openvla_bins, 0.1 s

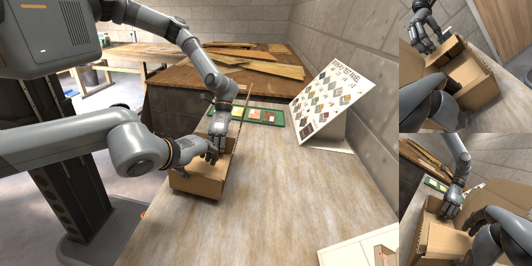R -10 84 510, 21 65 73, 67 -64 38, 56, tips 16 9 123, 27 82 125, 6 82 125, -15 79 121. L 57 52 724, 1 84 54, 25 -53 81, 6, tips 16 -39 122, 25 -60 123, 6 -63 123, -14 -63 120. Base. Camera 454, 0 -85 -53

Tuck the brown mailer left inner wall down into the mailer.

119 118 124 126 137 135 147 128 128 128 128 128 128 128 128 128 128 128 128 128 128 128 128 128 128 0 128 128 128 128 128 128 128 128 128 128 128 128 128 128 128
